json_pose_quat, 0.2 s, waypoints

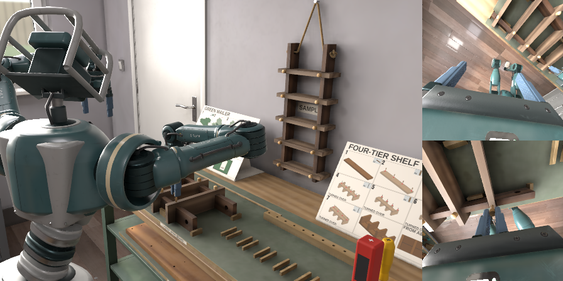R 379 -105 122, 0 0 -100, -41 -91 0, 12. L 408 254 356, 0 0 -100, 0 -100 0, 110. Base. Camera -585 -759 643, 84 45 -28, 47 -88 0
{"right": {"position": [0.379, -0.105, 0.122], "rotation": [0.000, 0.978, -0.209, 0.001], "gripper": 0.012}, "left": {"position": [0.408, 0.254, 0.356], "rotation": [0.000, 1.000, 0.000, 0.000], "gripper": 0.110}, "base": [0.000, 0.000, 0.000]}

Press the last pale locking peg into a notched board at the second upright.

{"right": {"position": [0.379, -0.105, 0.102], "gripper": 0.000}}
